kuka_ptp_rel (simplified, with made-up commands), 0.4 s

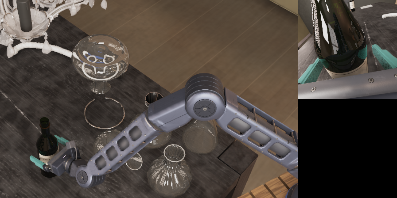R joints -46 56 15 89 42 -56 -34, 782 665 126, 91 37 -21, 38 -93 0, 110. Camera -244 977 1633, 53 -39 -75, -51 -86 8

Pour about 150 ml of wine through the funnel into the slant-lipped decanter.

PTP_REL {A1 0.00, A2 -0.05, A3 0.00, A4 0.05, A5 0.01, A6 0.00, A7 -0.01}
GRIP(64.2)
